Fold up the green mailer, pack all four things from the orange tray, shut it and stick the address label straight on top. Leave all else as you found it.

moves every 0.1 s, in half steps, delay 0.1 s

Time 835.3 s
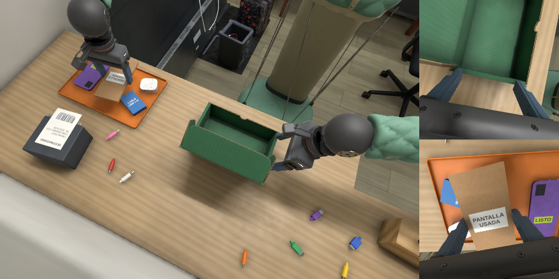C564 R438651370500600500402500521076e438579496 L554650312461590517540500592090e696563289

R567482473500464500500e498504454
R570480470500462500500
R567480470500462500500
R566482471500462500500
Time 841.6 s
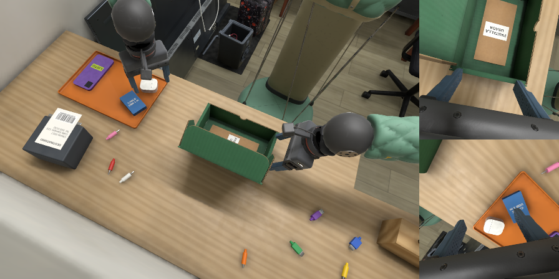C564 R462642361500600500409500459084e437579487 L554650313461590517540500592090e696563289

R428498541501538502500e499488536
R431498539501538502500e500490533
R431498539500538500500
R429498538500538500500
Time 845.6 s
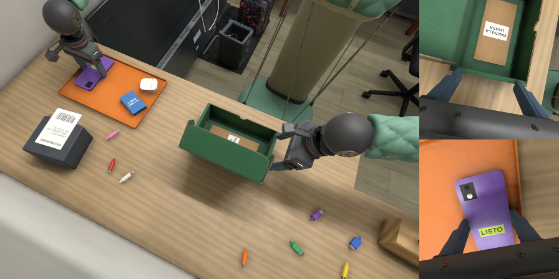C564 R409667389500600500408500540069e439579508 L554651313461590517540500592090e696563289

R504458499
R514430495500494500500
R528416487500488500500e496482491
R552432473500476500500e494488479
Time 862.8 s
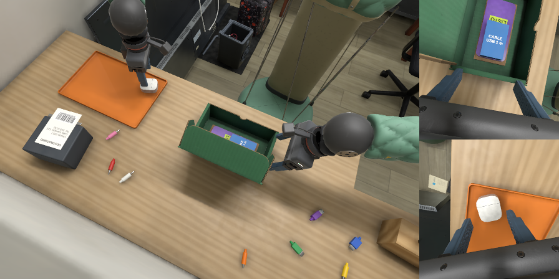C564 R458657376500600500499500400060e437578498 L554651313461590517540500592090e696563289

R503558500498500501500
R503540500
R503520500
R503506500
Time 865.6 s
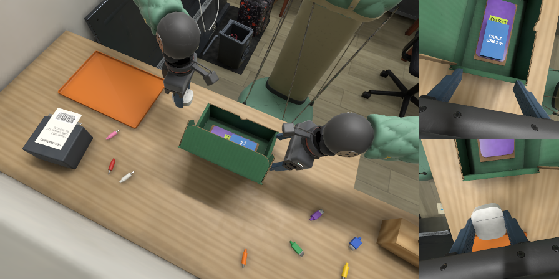C564 R495642346500600500468500405047e440582460 L554651313461590517540500592090e696563289

R591500445499514498500
R589504441500510500500e533522400
R583516441500506500500e538520400
R568532444
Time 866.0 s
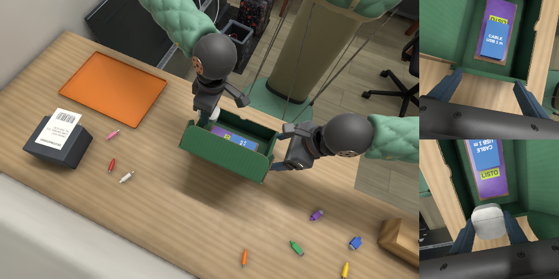C564 R512644334500600500461500408047e446586441 L554651312461590517540500592090e696563289

R540562463
R515584484
R499578498
R498552501
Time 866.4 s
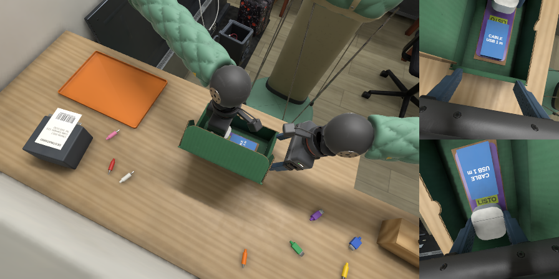C564 R518658328500600500461500408047e450594435 L554651312461590518540500592090e696563289

R498528501
R501516502498500501511
hold
hold
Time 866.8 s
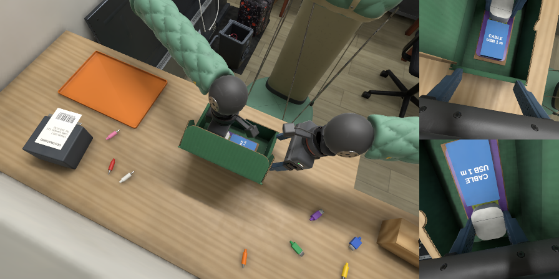C564 R518663328500600499461499408053e451596435 L554651312461590517540500592090e696563289

hold
R500498503
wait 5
R500498503
hold
R500498503
hold
hold
R500474503 L504514505
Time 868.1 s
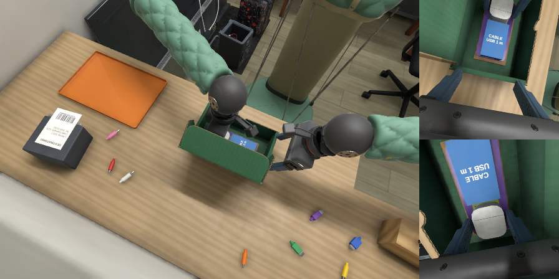C564 R517663328500600499461499408058e451596436 L554651312461590517540500592090e696563289

R501448502500500500513e497478490 L504516505
R502418499e497464482
R506402495498502501516e496458481
R511392492497502502500
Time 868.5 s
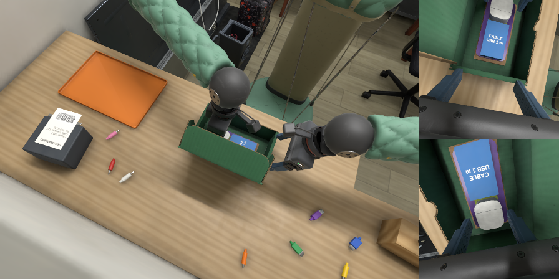C564 R517652328500600499460499408074e449589435 L554651312460590518540500592090e696563289

R518392487494500502504
R521394484492500503500
R524396485492500503503
R522394483492500503500e508454464
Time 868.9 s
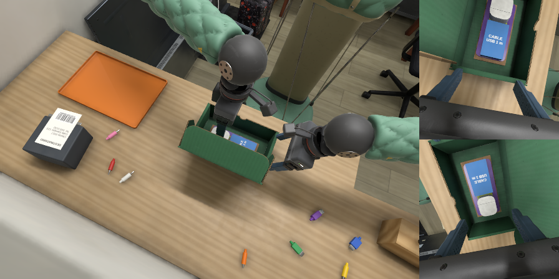C564 R520633326498600495460495409078e449583432 L554651312460590518540500592090e696564289

R520398483494500502507e508454467
R515402474497500502500
R505412459500500500509
R486440438509500496500
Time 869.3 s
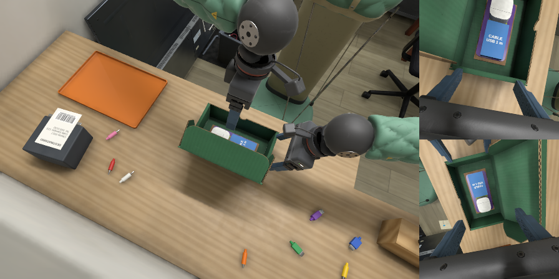C564 R524610320496600491460490409096e451571423 L554651312460590518540500592090e696563289

R470474423517500492505
R466516421520500493500
R470548433518500491500
R475574449517500492500e537534450
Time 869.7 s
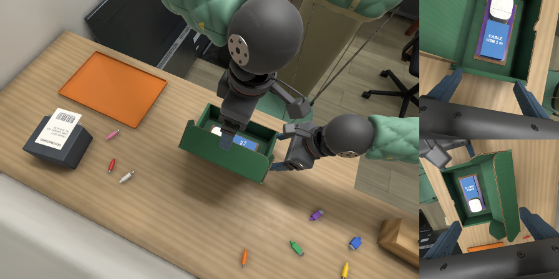C564 R520606307500600501460501408102e456569414 L554651312460590518540500592090e696563289

R479586461514500495500e533536460
R493594488509500496500e523544478
R505586516506500498497
R515546541502500499497
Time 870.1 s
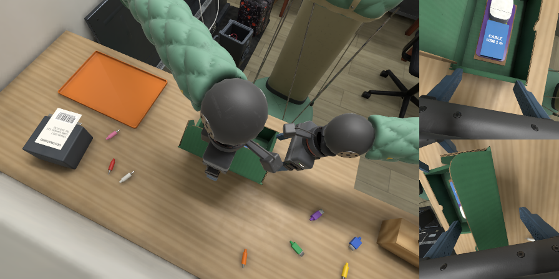C564 R516625299506599512460514409102e461578408 L554651312460590518540500592090e696563289

R521502552498500501494
R519476553491500504500
R523476550486500505495
R523480555483500508500
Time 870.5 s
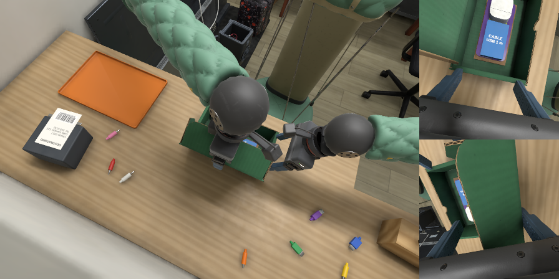C564 R520626308503600509460510409092e457579415 L554651312460590518540500592090e696563289

R527482560483500508500e477496537
R526488565485500506500
R528494564486500505500
R528502564490500503500
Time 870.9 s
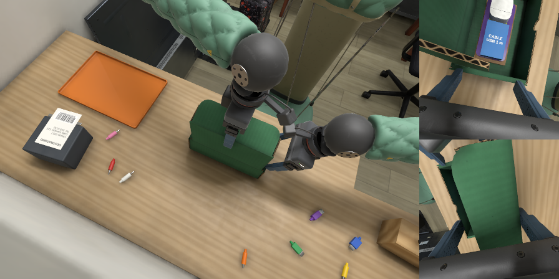C564 R525624318499600499460498408092e453578422 L554651312460590518540500592090e696563289

R525510561494500502500
R525516556
R524520552
R522524546498500501500
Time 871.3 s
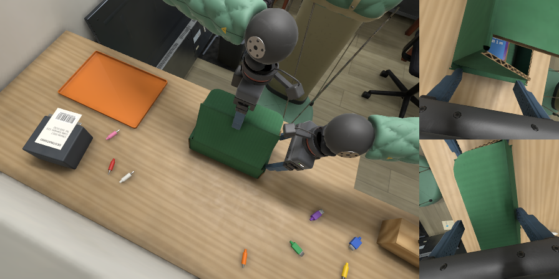C564 R530626332497600493460492409092e449581431 L554651312460590518540500592090e696563289

R517524540494500502500
R509516526
R504506512
hold
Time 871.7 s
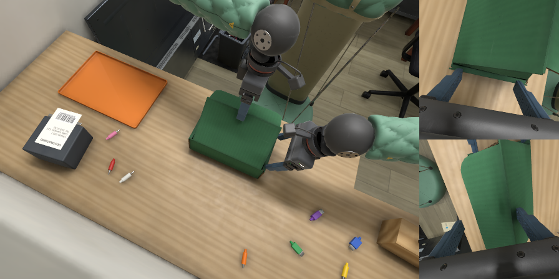C564 R533631338496599490460489409092e448584434 L555651312460590518540500592090e696563289

hold
R494498489497500502468e501498494
R490500477492500503460e503496490
R488500474488500507460
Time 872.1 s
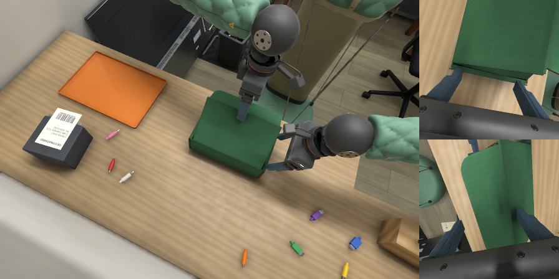C564 R532631337495599488460487409092e448583433 L555651312460590518540500592090e696564289

R492500479483500508500
R496500491477500510500
R498506501473500510489
R501508504474498512500
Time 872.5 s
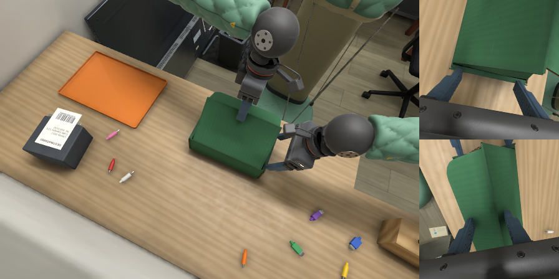C564 R531631333489596476461474412043e448584436 L555651312460590518540500592090e696564289

R500508503476498511500
R500508500474500512500
R498512501470502513496
R501512502470500513500
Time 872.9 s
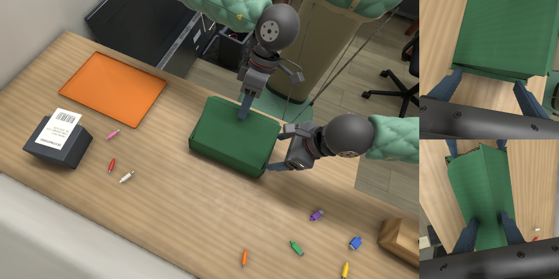C564 R531633333483590461464457417041e447586438 L555651312460590518540499592090e696564289

R501510502474500512500
R501508502476500511500
R501510502476500511500
R501508502477500510500
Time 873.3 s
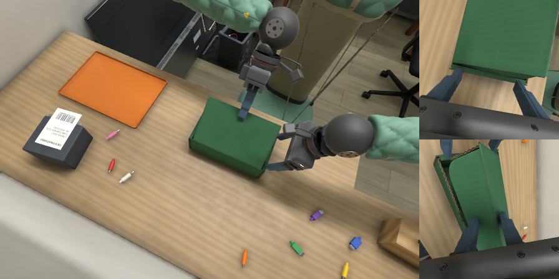C564 R531635333475579444468439427037e447590442 L555651312460590518540499592090e696564289

R500510503477500510496
R501516504474500512500e504524515
R503522508474500512500
R505528514489500506500
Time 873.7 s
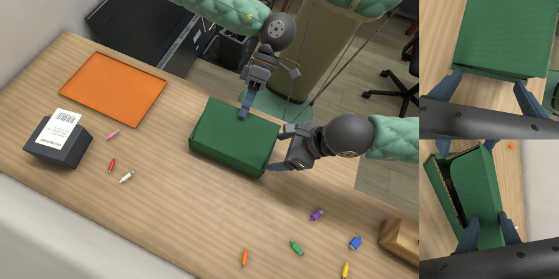C564 R531638334469565430474424441034e447596446 L555651312460590518540500592090e696563289

R506530515506500498508
R506524515514500495500
R507518512517500492521
R506516515524500489500
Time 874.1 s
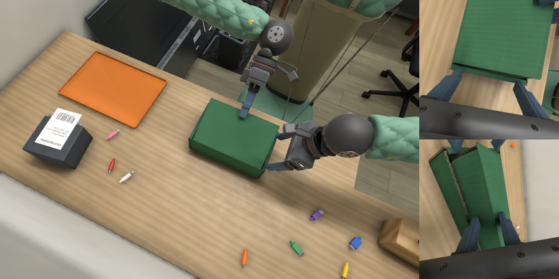C564 R533644337470567432473426439048e448598447 L555651312460590518540499592090e696563289

R508514517532500486505
R509516518535500484500
R509518518535500484500
R506522515536500485500e502486479
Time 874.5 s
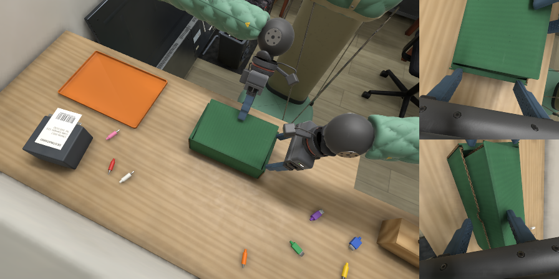C564 R534647339476580446468441426060e447596446 L555651312460590518540500592090e696563289

R504520512534500485500
R503518508526500488500
R502518506517500492500
R501516504508500497500
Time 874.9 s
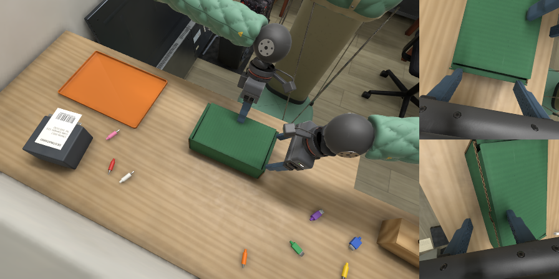C564 R535651342485592465463462415060e448594443 L555651312460590518540500592090e696563289

R501514502
hold
R501502502
hold
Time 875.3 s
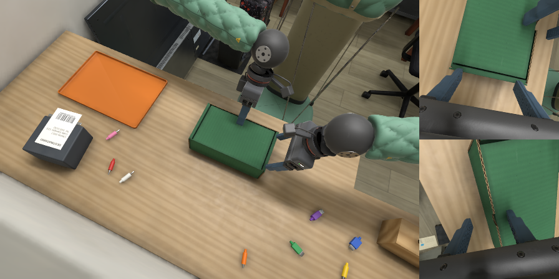C564 R535654342486594468462465414060e448595442 L555651312460590518540500592090e696563289

hold
R501480502
R501460502502500499480 L504512505
R501434502 L510488503
R492426503498500501500 L514462499
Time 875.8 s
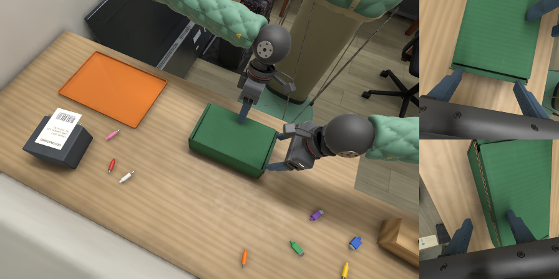C564 R535647342487594469462466414040e448592441 L555650313461590518540499592090e697563289

R456442505489500506500 L512460499
R418476511480500510500e470476577 L507478502
R394494515474500512500e466482605
R386498515472502513500e471490612
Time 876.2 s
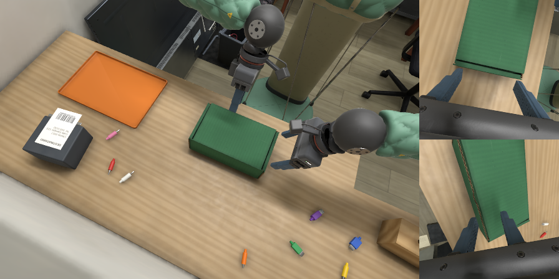C564 R521640343481589458465454419040e442586455 L557645312461591517540499592090e699561290

R388500514472502513500e479492608
R390500510472500513500e483490605
R394498509472500513500 L503498500
R396498510472500513500 L498496501499500498482
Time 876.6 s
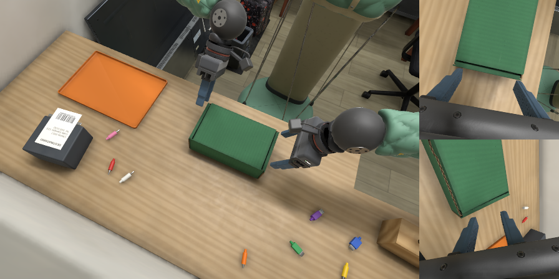C564 R498640345474577442469436429040e438584478 L556646312462591517540499592090e699561290

R394496512472500513500 L471488504494500489500e440482490
R394498512472500513497 L440480510490500480463e384464484
R387498512471502512500 L420474513487500472500
R388502514471502512500 L420478513486500471472
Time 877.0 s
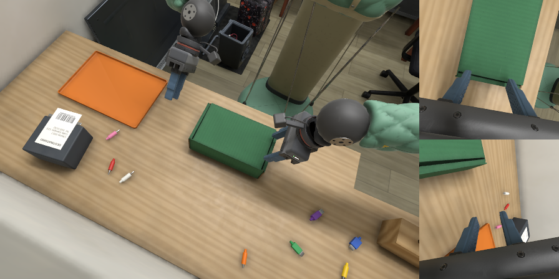C564 R479640347468564430474423441037e438582493 L549643313470594513540500592053e688557288

R390494512472502513500 L420472513486502471500
R394494512472500513500e508496554 L424474512487502472482
R397494509472500513500e506496545 L426474511487500472500
R397496509472500513500 L432476509488500474500
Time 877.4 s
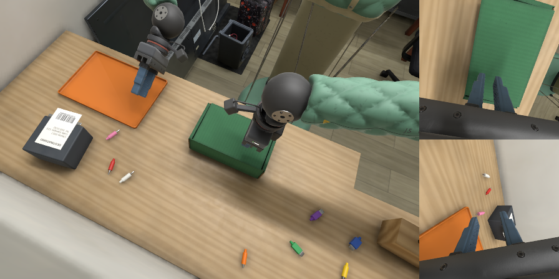C564 R455640349463546420481411458037e439581508 L532639315490599505540500592016e660548288

R396496510472500513500 L456482508492500483500
R394498512472500513500
R394494512471502514500
R396494510472502513500
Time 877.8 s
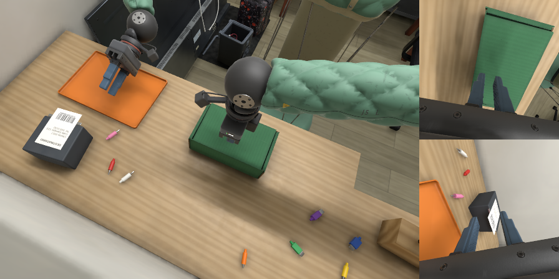C564 R433640351460526412489404476037e441582517 L524636317501600500540500592016e643544292

R398496511472500513500e507532500
R401496511474500512500e507536492
R438496507483500508500
hold
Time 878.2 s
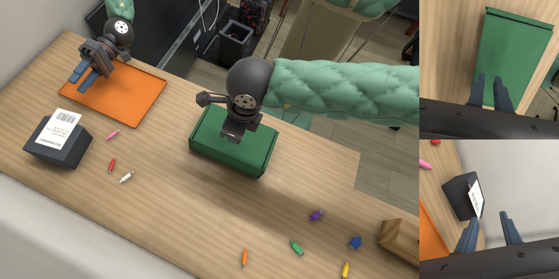C564 R411640353458506409497400494037e444588520 L524636317500600500540500592016e643544292

hold
R506494501
hold
hold
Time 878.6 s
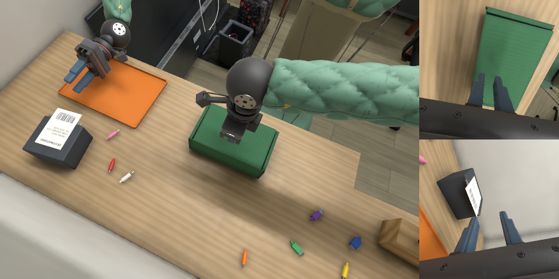C564 R411640353458505410498400495037e444588520 L524636316500600500540500592016e643544292

R503496500
R504494499 L503498500
R504494499
hold
